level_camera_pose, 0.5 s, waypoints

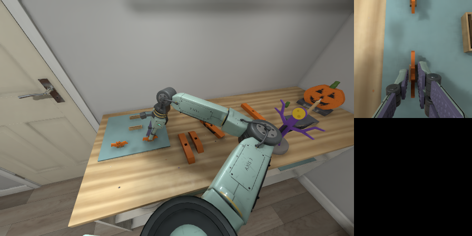R -139 496 397, -40 91 -10, -24 0 97, 15. Base. Head 12 43. Camera 549, 0 68 73, 100 0 0
R465624349460591490476500597015 B500500500 E500500

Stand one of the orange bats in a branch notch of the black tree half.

R465625349460591491476499597000 E501500
